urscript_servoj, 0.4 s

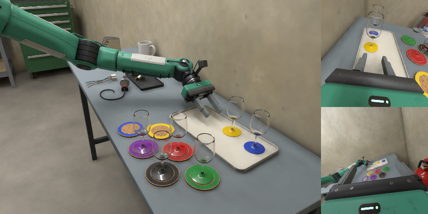R joints 31 14 -17 132 -121 65 7, 517 -15 391, 46 89 -7, 86 -46 -23, 110. L joints 19 53 -5 55 -65 56 -81, 659 635 43, 77 -47 -43, -52 -85 0, 44. Torso joints 677. Camera 866 -92 468, -43 76 -48, 87 49 -1
servoj([0.5344, 0.2451, -0.3030, 2.3008, -2.1054, 1.1425, 0.1165]) # right
rq_move(0) # right
servoj([0.3319, 0.9189, -0.0949, 0.9638, -1.1273, 0.9764, -1.4064]) # left
rq_move(153) # left
set_torso([0.677])

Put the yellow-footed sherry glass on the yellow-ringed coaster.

servoj([0.5341, 0.2450, -0.3031, 2.3021, -2.1050, 1.1426, 0.1168]) # right
servoj([0.4557, 0.8713, -0.1533, 0.8469, -1.1731, 0.9759, -1.4320]) # left
